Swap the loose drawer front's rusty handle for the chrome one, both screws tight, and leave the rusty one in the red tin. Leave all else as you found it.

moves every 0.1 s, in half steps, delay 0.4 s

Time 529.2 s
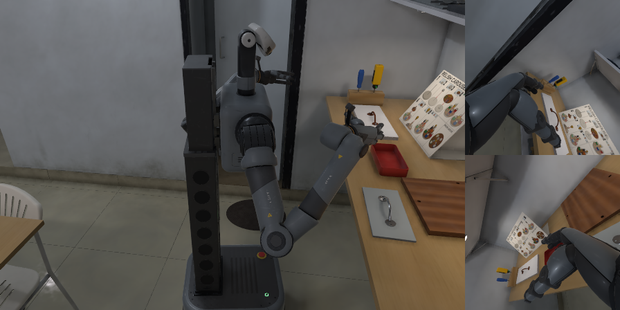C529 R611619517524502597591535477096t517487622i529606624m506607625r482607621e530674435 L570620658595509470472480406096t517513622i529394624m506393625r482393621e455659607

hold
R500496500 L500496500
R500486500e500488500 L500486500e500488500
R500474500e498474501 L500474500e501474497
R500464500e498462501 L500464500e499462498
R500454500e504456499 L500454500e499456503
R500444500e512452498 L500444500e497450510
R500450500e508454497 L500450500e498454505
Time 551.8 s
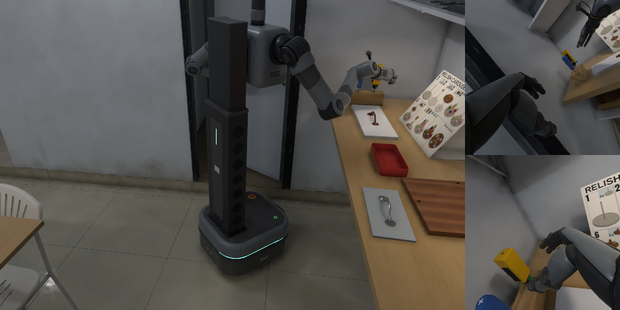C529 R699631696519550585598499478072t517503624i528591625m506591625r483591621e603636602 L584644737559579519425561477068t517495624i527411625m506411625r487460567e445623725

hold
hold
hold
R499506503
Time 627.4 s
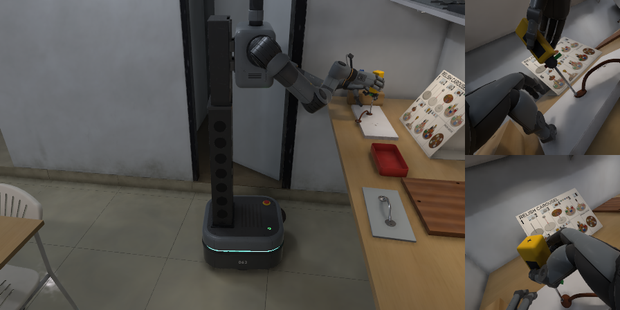C529 R682633670573550547558493419036t523519624i526572625m506570624r486568621e586626594 L686663692550576460440564548070t517497621i527411625m506411625r487460566e567622749

R503498501 Lt499510499
R503492501 Lt499512498
R501482502
R501468502
R499448498 Lt498513498
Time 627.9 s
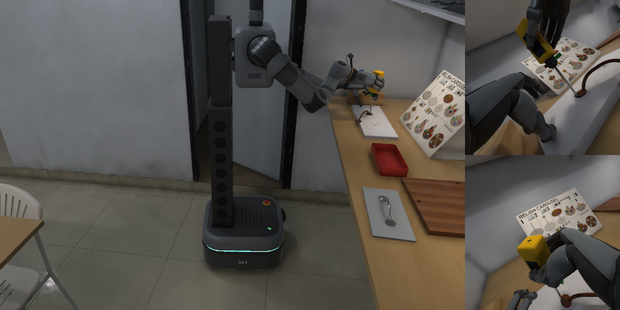C529 R682633670573550547558493419036t523519624i526572625m506570624r486568621e586626594 L686663692550577460440564548070t517497622i527411625m506411625r487460566e567622749

R495436487 Lt499510499
R483450453500502500500e500502460 Lt498513499
R473474418e486516431 L499512503t499505501i500501500m500503500
R468488401500502500500e469524420 L500502500t499496502i499507500m500508500
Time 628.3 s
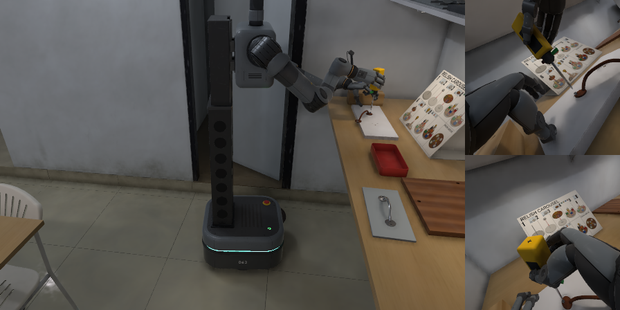C529 R682628670573550547558493419036t522519624i526571625m506570624r485569621e587626595 L686663692550577460440564548070t517497621i527411625m506411625r487460566e567622750

R466494400500504500500t502530491e461524421 L500488500t499491502i499510500m500512500
R464496400e456520420 L500460500t500490501i499510500m500512500
R464496400e452516420 L496436495t500490500i499511499m500512499
R461496399499504498500e448510421 L480444463503498503500t500491500i499511500m500506500
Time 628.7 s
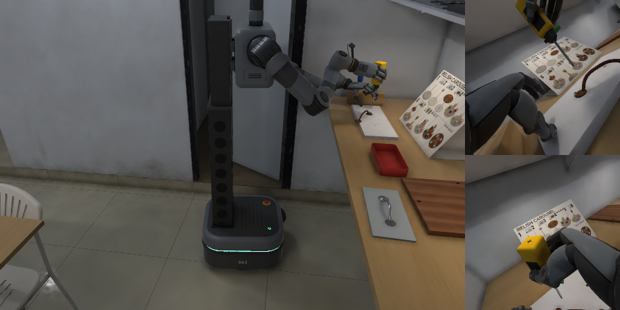C529 R678618658573550546557493418036t522519624i526571625m506570624r485569621e586626587 L685663692550577460440564548068t517496622i527412625m506412625r487460566e567622750

R461496397e443506425 L464468430505494507500t500490500i499506500m500505500
R463496398500504500500e439500426 L456486414505494509500t500490500i500505500m500504500
R464496400e436494428 L455496410507494508500t501495499i500504499m500505499
R462494401500504500500e430490430 L455498410507494508500t500499500i500502500m500502500
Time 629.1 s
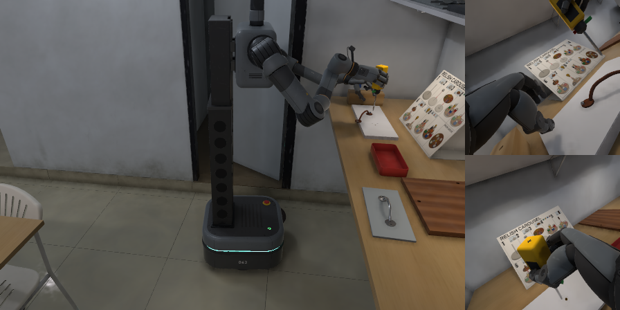C529 R669617633574550544555493417036t523519624i526571625m506570624r485569621e574631565 L684653689549578461439563548040t516484624i526427625m506428624r487460566e567616755

R462494401e424484432 L455500412505494507500t500498500i500502500m500501500
R462494401500504500500e419478436 L463512428505494507500t501489498i500505499m500504499r500500498
R464496400500504500500e417472441 L472526446504496505500t500498500i500499500m500500501r500500501e511518477
R464496400500504500500e412466445 L483530472i500498500m500499500r500500501
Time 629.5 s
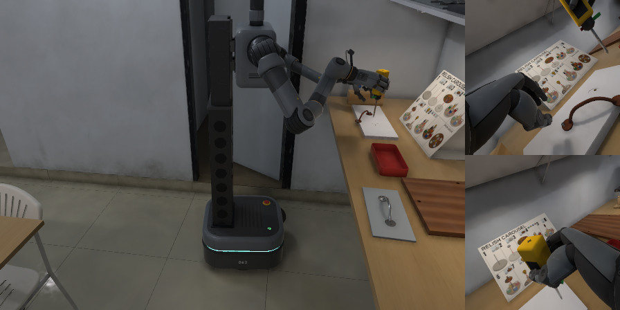C529 R662617614575550543553493416036t523519624i526571625m506570624r485569621e563631553 L676652672547582467433557548027t517476623i525432624m506432624r487460566e568615755

R463496403e408462452 L494528494
R463494405500504500500e407460461 L498516501
R463494403e405460473 L500504500500500500500
R464494400500504500500e407462483
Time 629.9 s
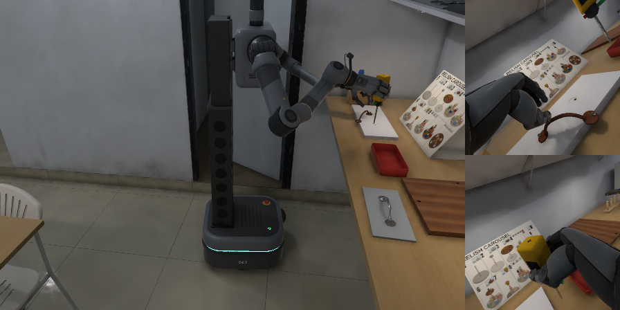C529 R655616591576550541551493414036t523519624i526571625m506570624r485569621e546626538 L668655658544585471429553547021t517471623i525434624m506434625r487460566e571618750

R464494400e410464492
R465492402497504499500e415468501
R464494400497506499500e422470507
R464494400e429472511
